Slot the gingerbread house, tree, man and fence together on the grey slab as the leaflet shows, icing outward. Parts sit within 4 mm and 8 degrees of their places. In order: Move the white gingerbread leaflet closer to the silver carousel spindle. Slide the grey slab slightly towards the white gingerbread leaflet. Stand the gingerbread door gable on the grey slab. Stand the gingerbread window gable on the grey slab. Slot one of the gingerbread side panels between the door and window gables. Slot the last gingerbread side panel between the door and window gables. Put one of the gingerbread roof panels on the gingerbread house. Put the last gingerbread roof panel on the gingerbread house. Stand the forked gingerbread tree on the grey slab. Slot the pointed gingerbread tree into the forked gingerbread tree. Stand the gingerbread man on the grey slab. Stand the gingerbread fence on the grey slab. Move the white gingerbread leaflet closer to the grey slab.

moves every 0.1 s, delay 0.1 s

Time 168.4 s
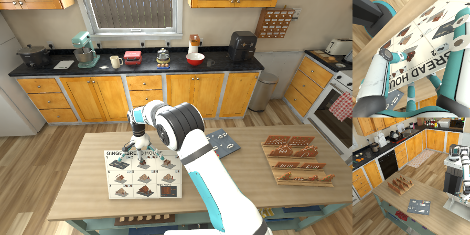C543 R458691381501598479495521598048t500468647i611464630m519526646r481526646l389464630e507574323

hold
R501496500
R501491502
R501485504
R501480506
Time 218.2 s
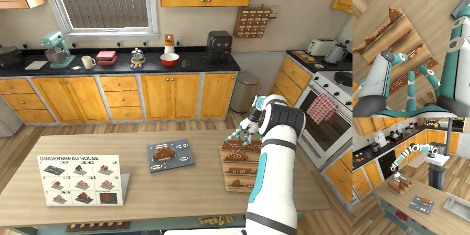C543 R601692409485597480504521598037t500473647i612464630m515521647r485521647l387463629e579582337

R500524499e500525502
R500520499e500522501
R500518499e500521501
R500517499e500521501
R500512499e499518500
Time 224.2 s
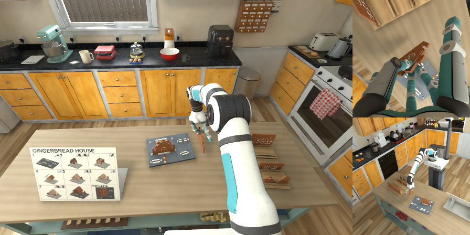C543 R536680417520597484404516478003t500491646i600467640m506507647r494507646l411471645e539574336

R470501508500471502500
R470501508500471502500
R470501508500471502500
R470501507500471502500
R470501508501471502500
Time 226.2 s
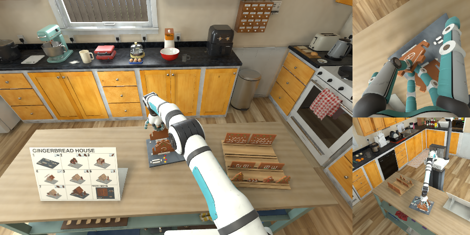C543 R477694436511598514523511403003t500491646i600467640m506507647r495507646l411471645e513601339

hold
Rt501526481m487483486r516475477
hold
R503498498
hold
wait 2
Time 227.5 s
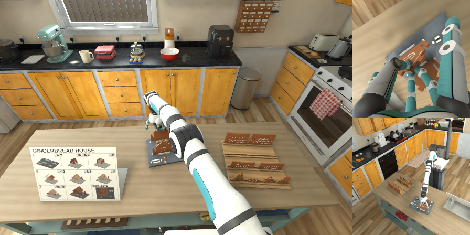C543 R478694436512599508524505403003t500491646i600467640m506508647r495507646l411471645e513609340

R502503498
R502504498
R502504498t501526481r517475476
R501503498t501526481m487484487
R501503498t501526481
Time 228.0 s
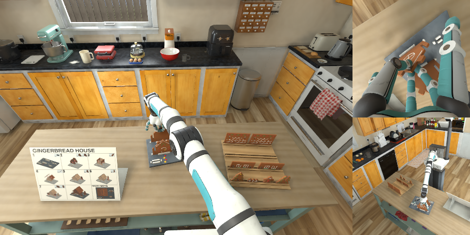C543 R478697436512599508524505403003t500491646i600467640m506508647r495507646l411471645e513612341

R501503498t501526481
R502503498t501525480m487483486
R502502498t501525480
Rt501525480
Rt501525481r517474475
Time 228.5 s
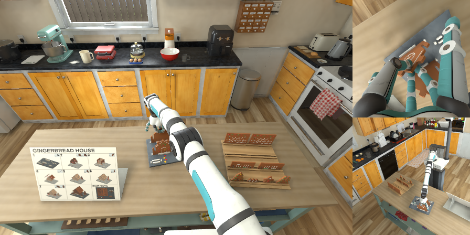C543 R478699436512599508524505403003t500491646i600467640m506508647r495508646l411471645e513613341

Rt501525481
R501499498t501525481
Rt501525481
Rt502525481
R502499498t502525481
R501498498t502525481
Rt502525481m487484487
Rt502525481
Rt502525481
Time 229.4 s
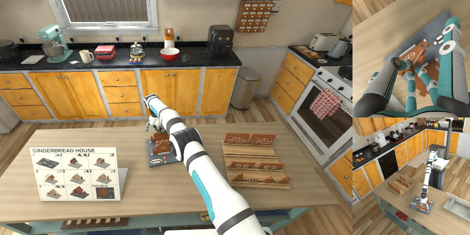C543 R477699436512599508524505403003t500491646i600467640m506508647r495508646l411471645e513614341

Rt502524482m488484487r516475477
Rt501512493m494492495r508487491
R502499498t500499500m499500500r500499500
Rm500501500r500501500
Rt500500499
Rt500500499m500501499r500500499
Rm501501499r500501499
Rt500495499i502500499m503504499r497504499l497499499
Rt500490500i506498495m505507500r495507500l488496493
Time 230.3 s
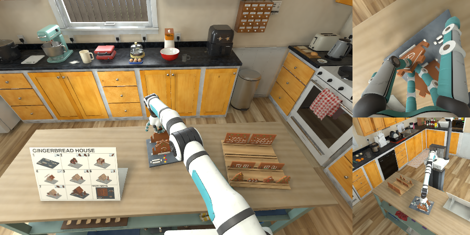C543 R478699436512599508524505403008t500488646i600467640m508510647r493510647l411471645e513614341

Rt500487501i505499496m506509500r493509500l487496492
Rt500489501i510497492m506509500r493509500l487496492
Rt500495501i510497492l489497492
Rl491497493
Rl493498494
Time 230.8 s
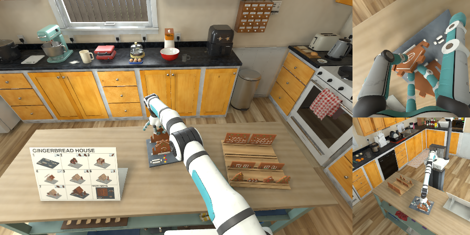C543 R478699436512599508524505403035t500474646i608465634m515520647r486520646l395466636e513614341

Ri503499497l495498496
R502494498
R502487498
R504478497
R508472496500501500500
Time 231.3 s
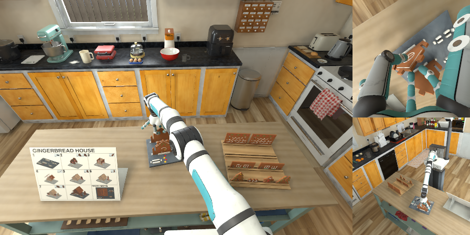C543 R478697436512599508524505403037t500474647i613463629m516521647r484522646l387463629e513611341

R518471492500504500500
R531476486499509501500
R539481482499516501500
R541485481499523500500
R538488483498527500500
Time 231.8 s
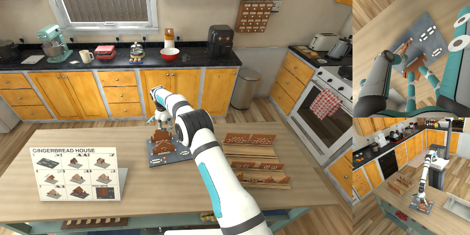C543 R490684431512599506510505401037t500474647i613463629m516521647r484522646l387463629e519588338

R533490486498529501500
R530492487498529501500
R530492487498528500500
R530492487498528500500
R530493487498528501500
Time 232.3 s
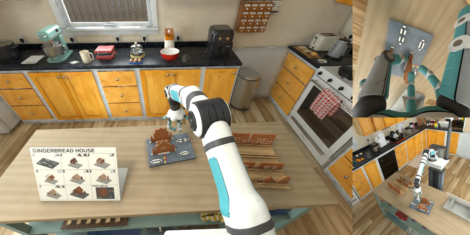C543 R507679423512599496457502410037t500474647i613463629m516521647r484522646l387463629e528577336

R530494487498528501500
R529493487498528500500
R529493487497528500500
R530494487498528501500
R530494487498528501500
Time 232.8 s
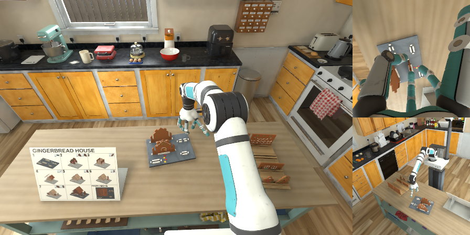C543 R523676417506599487417498445037t500474647i613463629m516521647r484522646l387463629e537570334

R530494487498528501500
R530495487498528501500
R530495487498528500500
R530495487498528500500
R530495486498528501500
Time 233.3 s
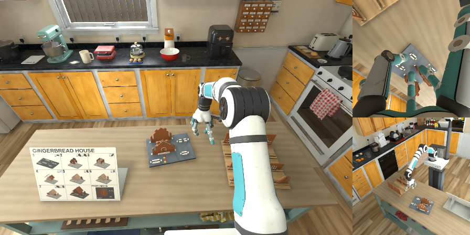C543 R539673410497599484400496496037t500474647i613463629m516521647r484522646l387463629e547564330

R530495486498528501500
R530496487498528501500
R530496487499528501500
R530496486499528500500
R530496486498528500500
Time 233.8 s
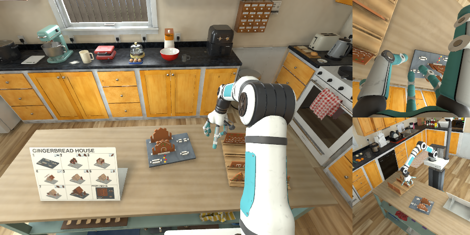C543 R555672404486598485413495549037t500474647i613463629m516521647r484522646l387463629e556558325

R529496486498528501500
R530497486498528501500
R530497486498528500500
R530498486498528500500
R531498485499528501500
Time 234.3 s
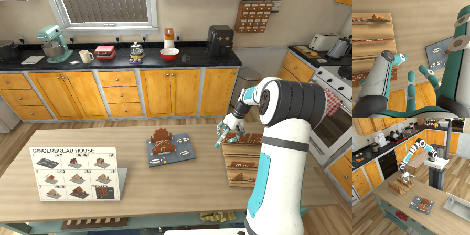C543 R571670397479597491451497587037t500474647i613463629m516521647r484522646l387463629e564553319

R535498483499527501500
R540499481498525500500
R541502482498520500500
R536506484499513500500
R525510488500507500500
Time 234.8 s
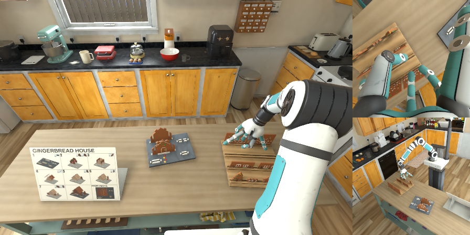C543 R591670389475597500497499600037t500474647i613463629m516521647r484522646l387463629e573550313

R514513493
R506510496
R502504498
hold
hold
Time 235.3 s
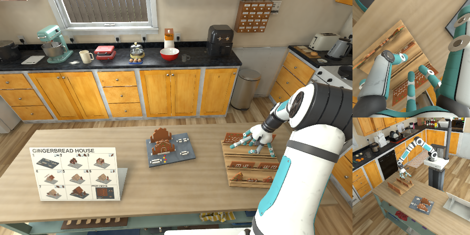C543 R598676386475597501504500600037t500474647i613463629m516521647r484522646l387463629e577552313

hold
hold
R499499499
R498499499
hold
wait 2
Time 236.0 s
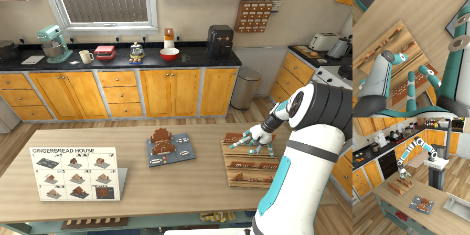C543 R598675386475597501504500600037t500474647i613463629m516521647r484522646l387463629e577552313

R500501499
R500506499e500508501
R500513499e500516501
R499520499e500521501
R499524499e501523502
R500525499e501524503
